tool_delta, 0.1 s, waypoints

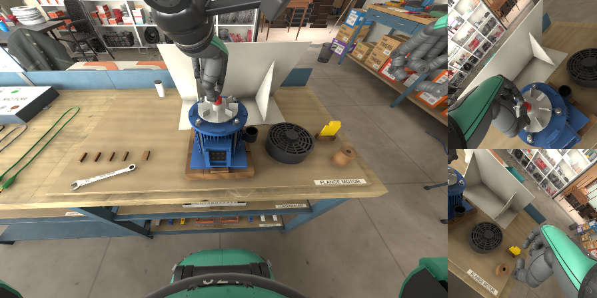R 319 134 247, 0 100 1, -20 -1 98, 12, tips 17 28 106, 17 66 108, 6 43 74, -10 40 66, -21 39 60. L -16 189 303, 0 100 -1, -23 -1 -97, 0, tips 17 -35 107, 19 -54 109, 6 -43 74, -9 -40 66, -21 -39 59. Base. Head -2 43. Camera 410, 0 78 63, 100 0 0

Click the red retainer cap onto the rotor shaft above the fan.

R500501500500500501501t500500500i500500500m500500500r500500500l500500500 L500500500500500499500t500499500i501504499m500500499r500500500l500500499 B501501500
